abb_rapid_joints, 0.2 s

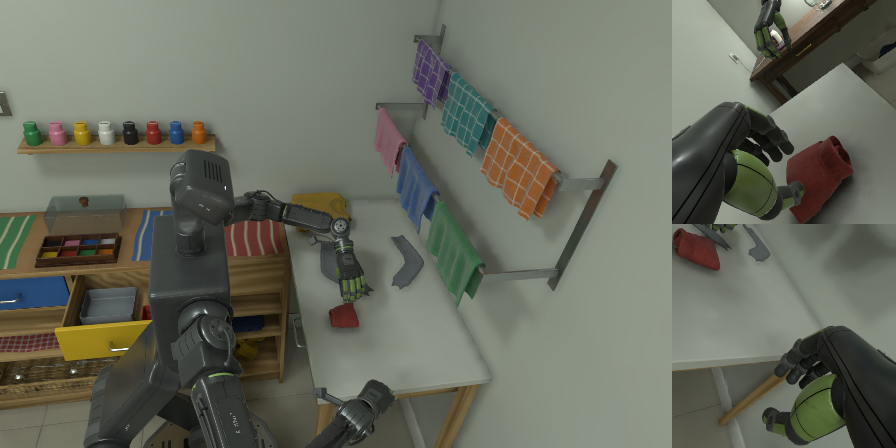R joints 51 80 -73 118 85 -23 -14, 429 -249 266, 18 18 -97, 68 68 26, 34, tips 15 22 124, 22 71 125, 4 71 125, -13 72 122, -28 74 109. L joints 49 48 -57 83 120 -64 -76, 470 154 245, 0 -36 -93, -1 93 -36, 29, tips 15 -25 124, 21 -69 125, 4 -69 125, -13 -69 122, -28 -72 109. Torso joints 426. Base. Camera 68 -898 1383, 25 76 -60, 97 -24 10
T_ROB_R: MoveAbsJ [51.2,80.1,-72.6,118.2,85.1,-23.3,-13.9], vmax, fine, tool0;
T_ROB_R: g_MoveTo 33.9;
T_ROB_R: Set_thumb [14.9,22.3,124.4];
T_ROB_R: Set_index [21.5,70.9,125.4];
T_ROB_R: Set_middle [3.9,71.5,125.3];
T_ROB_R: Set_ring [-12.6,72.2,121.5];
T_ROB_R: Set_little [-27.6,73.9,109.3];
T_ROB_L: MoveAbsJ [49.1,48.3,-57.3,83.5,120.4,-64.0,-76.5], vmax, fine, tool0;
T_ROB_L: g_MoveTo 29.4;
T_ROB_L: Set_thumb [14.9,-24.7,124.2];
T_ROB_L: Set_index [21.4,-69.1,125.1];
T_ROB_L: Set_middle [4.4,-69.1,125.1];
T_ROB_L: Set_ring [-13.0,-69.5,121.7];
T_ROB_L: Set_little [-27.6,-71.5,109.2];
Set_torso [426.2];
Set_base [0.0,0.0,0.0];

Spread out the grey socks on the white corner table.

T_ROB_R: g_MoveTo 34.2;
T_ROB_R: Set_thumb [15.0,22.4,124.4];
T_ROB_R: Set_index [21.5,70.5,125.4];
T_ROB_R: Set_middle [3.9,70.9,125.3];
T_ROB_R: Set_ring [-12.6,72.3,121.5];
T_ROB_R: Set_little [-27.5,73.5,109.3];
T_ROB_L: MoveAbsJ [54.5,48.6,-60.7,87.3,113.2,-63.7,-66.4], vmax, fine, tool0;
T_ROB_L: g_MoveTo 30.8;
T_ROB_L: Set_thumb [15.0,-23.9,124.2];
T_ROB_L: Set_index [21.4,-69.8,125.1];
T_ROB_L: Set_middle [4.4,-69.3,125.0];
T_ROB_L: Set_ring [-12.0,-70.4,121.7];
T_ROB_L: Set_little [-27.6,-71.8,109.2];
Set_base [0.1,0.0,0.0];
